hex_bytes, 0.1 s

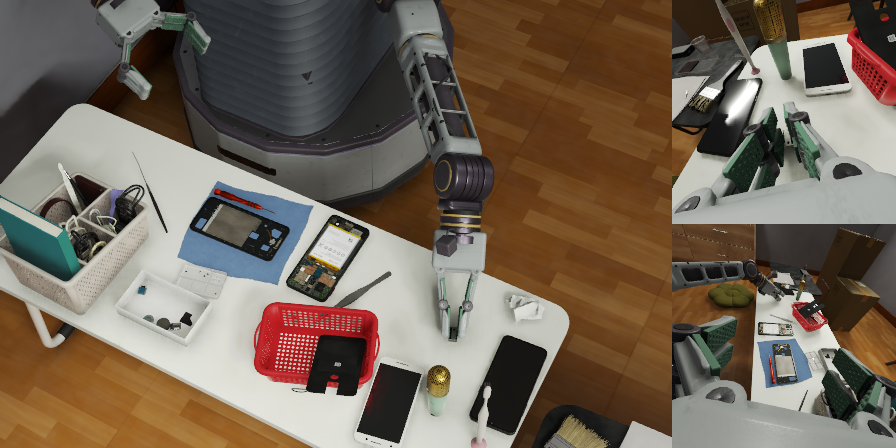R -294 1295 1216, 65 47 -60, -70 6 -72, 112. L 132 1523 878, -8 59 -81, -99 0 10, 12. Camera 1558, -3 82 58, 100 3 0

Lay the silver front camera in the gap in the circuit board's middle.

8008008008008008000028288327D27E97FF810ECA
